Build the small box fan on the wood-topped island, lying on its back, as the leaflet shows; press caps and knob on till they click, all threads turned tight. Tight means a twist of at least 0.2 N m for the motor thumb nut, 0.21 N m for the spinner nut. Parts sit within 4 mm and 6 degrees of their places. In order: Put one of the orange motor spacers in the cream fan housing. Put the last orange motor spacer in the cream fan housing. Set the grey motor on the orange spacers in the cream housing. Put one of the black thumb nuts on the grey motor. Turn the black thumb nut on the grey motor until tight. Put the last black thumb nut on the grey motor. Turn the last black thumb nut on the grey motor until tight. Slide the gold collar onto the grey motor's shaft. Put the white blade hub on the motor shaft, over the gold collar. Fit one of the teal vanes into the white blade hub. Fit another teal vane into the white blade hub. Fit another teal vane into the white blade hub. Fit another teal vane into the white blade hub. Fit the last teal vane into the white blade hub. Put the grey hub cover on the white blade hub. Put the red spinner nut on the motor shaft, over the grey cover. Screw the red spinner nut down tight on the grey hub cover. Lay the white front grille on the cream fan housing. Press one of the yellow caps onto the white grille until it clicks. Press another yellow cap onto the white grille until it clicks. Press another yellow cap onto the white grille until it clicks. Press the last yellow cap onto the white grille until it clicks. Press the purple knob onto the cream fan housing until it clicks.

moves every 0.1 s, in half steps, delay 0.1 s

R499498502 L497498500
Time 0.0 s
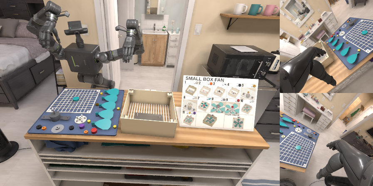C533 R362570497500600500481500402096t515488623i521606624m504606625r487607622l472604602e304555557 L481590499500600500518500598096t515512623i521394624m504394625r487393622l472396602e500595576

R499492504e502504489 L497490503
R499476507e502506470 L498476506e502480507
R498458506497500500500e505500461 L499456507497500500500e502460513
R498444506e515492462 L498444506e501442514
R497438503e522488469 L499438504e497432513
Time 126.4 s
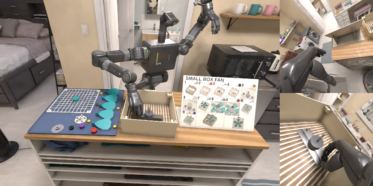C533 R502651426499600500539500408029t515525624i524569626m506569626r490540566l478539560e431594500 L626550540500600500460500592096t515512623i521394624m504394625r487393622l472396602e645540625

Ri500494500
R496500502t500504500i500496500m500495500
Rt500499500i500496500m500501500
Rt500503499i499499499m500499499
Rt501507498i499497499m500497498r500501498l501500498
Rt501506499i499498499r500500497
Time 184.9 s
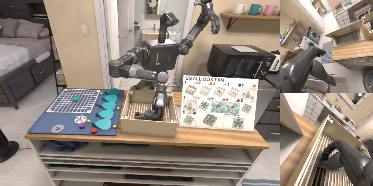C533 R537651423500600499481499402019t514530624i524563625m506565625r490542558l478541553e464600473 L626550540500600500460500592096t515512623i521394624m504394625r487393622l472396602e644540625

Rt502504499i499497499r500500499
Rt500501500i500499500m500499500r500500499
Rt500499500i500501500m500501500r500500501
Rt500498500i500501500m500502500r500500501
Rt500498500i500502500m500502500
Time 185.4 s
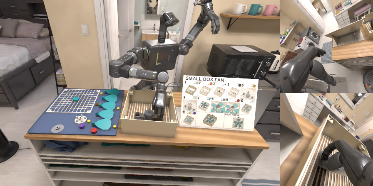C533 R537651423499600499481499402021t514529625i524565625m506566625r490542558l478541553e464600473 L626550540500600500460500592096t515512623i521394624m504394625r487393622l472396602e645540625

Rt500497500i500502500m500502500
Rt500496500i500504500m500503500
Rt500497500i500503500
Rm500501500r500499503l500499502
Rr500498503l500499504
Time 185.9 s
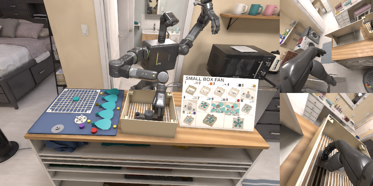C533 R537652423499600499481499402029t514525624i524569626m506570626r490542559l478541553e464600473 L626550540500600500460500592096t515512623i521394624m504394625r487393622l472396602e645540625

Rr500498504
Rr500498503l500500503
R497498500501488498500t501500500r500500502
R497496500501448498500r500500502l500500502
R497494500500408500500l501500501
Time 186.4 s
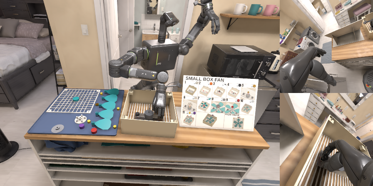C533 R537651423499600500487499401029t515525624i524569626m506570625r490540564l478540558e464600473 L626550540500600500460500592096t515512623i521394624m504394625r487393622l472396602e645540625

R494496500500392500500r500500502e445496529
R496498502500396500500l501499501
R494498500500402497500e471492517
R497498500500406497500
R496498499500408497500
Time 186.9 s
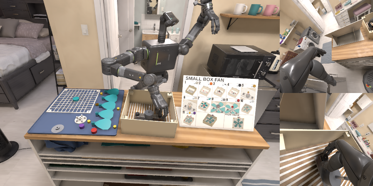C533 R537651423499600500564501423029t515525624i524569626m506570625r490540566l479539559e451599480 L626550540500600500460500592096t515512623i521394624m504394625r487393622l472396602e645540625

R497498500500408497500
R497500500500410497500e534512479
R497500500500408500500
R497500500500400500500
R497500500500388500500e596514454
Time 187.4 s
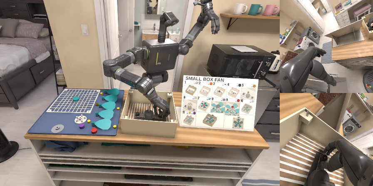C533 R537651423499600500599501488029t515525624i524569626m506570625r490540566l479539559e454601478 L626550540500600500460500592096t515512623i521394624m504394625r487393622l472396602e645540625

R498500499501380498500
R498498499500376500500
R499502502500374500500
R499504504500380500500
R499504504500414500500
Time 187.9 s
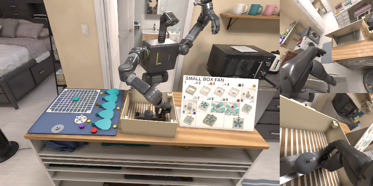C533 R537651422501600500564499577029t515525624i524569626m506570625r490540566l479539559e481604468 L626550540500600500460500592096t515512623i521394624m504394625r487393622l472396602e645540625

R496500505500460503500
hold
hold
R497500503499500502500
R497500503t500505500i500494500m500495500
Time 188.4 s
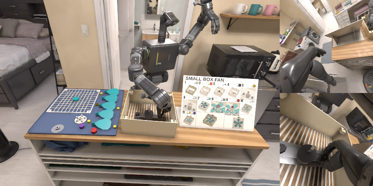C533 R537651422500600501540499592029t515525624i524569626m506570625r490540566l479539559e496603466 L626550540500600500460500592096t515512623i521394624m504394625r487393622l472396602e645540625

hold
Rt500505500i500494500m500494500
Rt500504500i499499500m500494500
Rt500499500m500494500
Rt500501499i499496499m500499499
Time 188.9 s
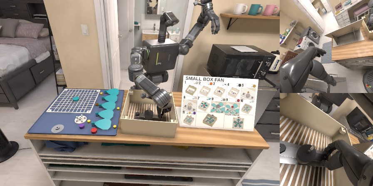C533 R537651422500600500540500592019t515529625i524565626m506563626r490540566l479539559e496603466 L626550540500600500460500592096t515512623i521394624m504394625r487393622l472396602e645540625

Rt500506498i500494498m500498498r500501499l500500499
Rt501509498i500493498m500496498r500500497l500500497
hold
Ri499494499r500500497l501500497
R495498503500522500500r500500497e484496500
R496500502498564499500t501506499m500497499r500500497l500501498
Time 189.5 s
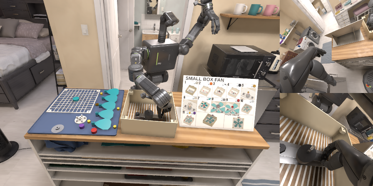C533 R537651422500600500541500591018t515530624i525564626m506562625r491540562l479539556e496603466 L626550540500600500460500592096t515512623i521394624m504394625r487393622l472396602e645540625

R495500503498602499500t501505499r500501498l500501498
R495500503498622499500t501506499e359506528
R495500503500626497500t502507498r499501499l500501499
R495500503500624497500m500496498r499501498l500501499
R496500505500616497500l500501499e408480541
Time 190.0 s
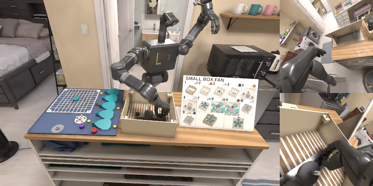C533 R537652422499600499598501518017t514530624i525564626m506562625r490541559l479541553e462603474 L626550540500600500460500592096t515512623i521394624m504394625r487393622l472396602e645540625

R496500505500604497500
R496500505500594497500r500501499l500500499
R498500506500588497500
R499500504498584499500e492472506
R498500506498584499500
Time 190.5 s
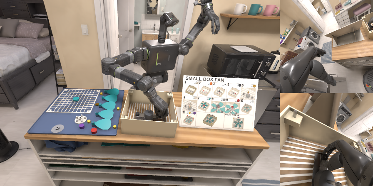C533 R536652422499600500586500449017t514530624i524564626m507562625r490542558l478541552e451599480 L626550540500600500460500592096t515512623i521394624m504394625r487393622l472396602e645541625

R500500506500588500500t504507499e518510489
R499500504500598500500e531532480
R499502504498606499500
R500502506497614500500
R502500504499612502500
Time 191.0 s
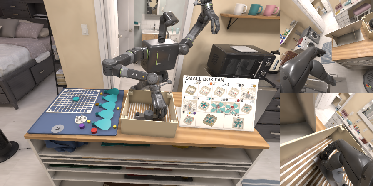C533 R536651423500600500524500403017t514530624i525564626m507562625r490542558l478541552e454600478 L626550540500600500460500592096t515512623i521394624m504394625r487393622l472396602e645540625

R500500503499576502500t504507498i498493498
R500500503
hold
Ri499494498m500497499
hold
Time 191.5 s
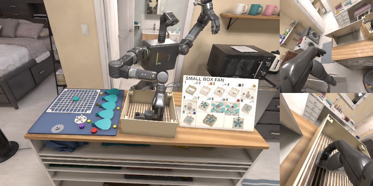C533 R536652423499600499481499402018t515530624i524564626m507562625r490542558l478541552e464601473 L626550540500600500460500592096t515512623i521394624m504394625r487393622l472396602e645540625

Rt502503499i499497499m500499499
Rt500499500i500500501m500500499
Rt500499500i500501500m500501500
Rt500498500i500501500m500501500
Rt500498500i500502499m500502500
Rt500497500i500503500m500503500
Rt500497500i500504500m500505500r500499503l501498502
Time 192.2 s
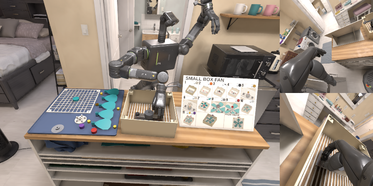C533 R537652423499600499482499402023t515528624i524567626m507565625r490542558l478541552e464601473 L626550540500600500460500592096t515512623i521394624m504394625r487393622l472396602e645540625

Ri500502500m500505500r500499504l500499504
Rm500503500l500499503
Rm500501500r500500502
Rm500499500r500500502l500500502
Rr500500502
R497498500500472500500r500500502
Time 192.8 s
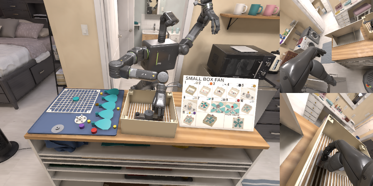C533 R537652423499600499482499402029t515525624i524569626m507569625r490541563l478540557e464601473 L626550540500600500460500592096t515512623i521394624m504394625r487393622l472396602e645540625

R497494500500426500500r500500502l501500502e456494520
R494494500501396498500r500500502
R493496502501392498500e448490529
R496498502501398498500r500499501l500499501
R497498500500404497500
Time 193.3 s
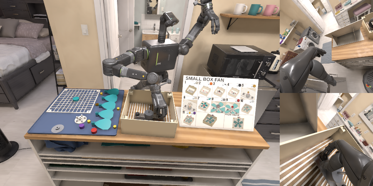C533 R536651423498600500545501411029t515525624i524569626m507569625r490541565l479540559e453600478 L626550540500600500460500592096t515512623i521394624m504394625r487393622l472396602e644540625

R498500499500408497500
R497498497500410497500
R497498500500410497500e524510484
R497500500500408497500
R497498500498402499500e559508466
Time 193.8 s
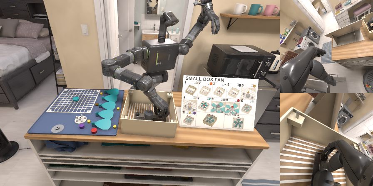C533 R536651423499600500594500466029t515525624i524569626m507569625r490540566l478539560e452602480 L626550540500600500460500592096t515512623i521394624m504394625r487393622l472396602e645540625

R500498500500392500500
R499500502500384500500
R499502502500378500500
R499502502500376500500
R499504502502374501500e678486467
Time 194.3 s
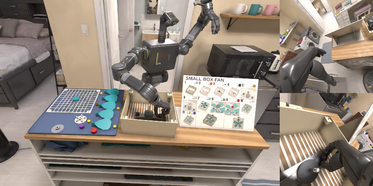C533 R537651422501600499584500554029t515525624i524569626m507569625r490540566l478539560e470604471 L626550540500600500460500592096t515512623i521394624m504394625r487393622l472396602e645540625

R497504503502394501500
R497500503500440503500
hold
hold
R493500505499500502500
